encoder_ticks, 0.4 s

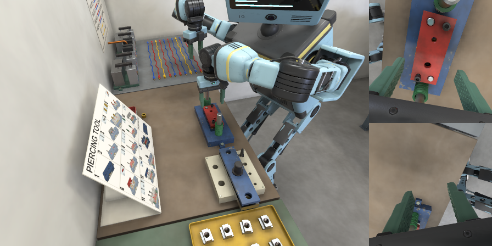R joints 155 66 -85 136 -55 103 -25, 316 -266 216, 0 1 -100, -99 -16 0, 50. L joints 143 14 -97 105 -70 84 -22, 420 0 127, -2 0 -100, 94 -35 -2, 75. Torso joints 333. Camera 885 596 681, -36 -66 -66, -85 53 -7
3807,2799,1076,3590,1418,3222,1763,50,3672,2211,949,3242,1251,3004,1795,75,333

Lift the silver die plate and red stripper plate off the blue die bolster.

3806,2800,1075,3591,1416,3221,1763,50,3647,2211,915,3263,1215,2962,1807,75,335
